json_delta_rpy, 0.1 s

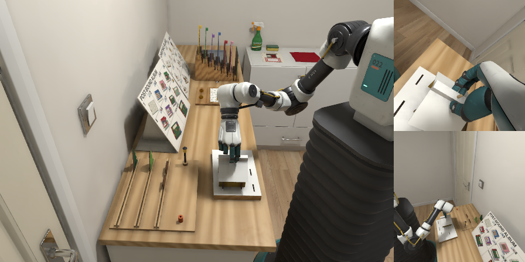R 366 -216 138, -2 2 -100, 41 91 1, 16, tips 15 30 124, 23 60 126, 6 60 125, -10 42 56, -22 42 51. Base. Camera 793 474 810, -31 -76 -57, -92 38 0

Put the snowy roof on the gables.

{"arm": {"position": {"x": 0.5, "y": 0.0, "z": 0.0}, "grip": 0.30, "index": {"index_x": -0.1, "index_y": 1.1, "index_z": -0.2}, "middle": {"middle_x": 0.0, "middle_y": 1.2, "middle_z": -0.2}, "ring": {"ring_x": 0.0, "ring_y": 0.0, "ring_z": 2.0}, "little": {"little_x": -0.8, "little_y": -0.2, "little_z": 2.6}}}
